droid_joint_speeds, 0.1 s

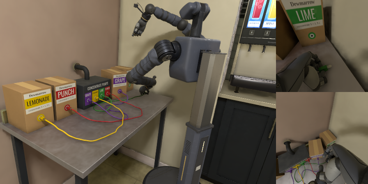R joints 126 -9 -83 70 97 -85 118, 455 228 543, -8 54 -84, 89 -34 -30, 16, tips 16 25 106, 17 68 108, 6 43 74, -10 40 66, -22 39 60. L joints 48 15 -88 82 3 -67 129, 571 -18 3, 26 -41 -87, -84 -54 0, 5, tips 18 -32 107, 19 -60 108, 6 -43 67, -9 -40 60, -21 -40 54. Torso joints 869. Base. Camera -729 903 523, 80 -52 -30, -52 -85 8

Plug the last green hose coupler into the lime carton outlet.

[-0.01, 0.00, -0.01, 0.03, -0.01, 0.01, 0.02, 0.84, 0.000, 0.000, 0.000, 0.000, 0.000, 0.000, 0.000, 0.000, 0.000, 0.000, 0.000, 0.000, 0.000, 0.000, 0.000, 0.15, 0.02, 0.05, 0.25, 0.28, -0.44, 0.13, 1.00, -0.006, 0.011, 0.008, 0.005, -0.009, 0.004, 0.000, 0.000, -0.019, 0.001, -0.009, -0.014, -0.003, -0.008, -0.011, 0.009, 0.000, 0.000, 0.00]
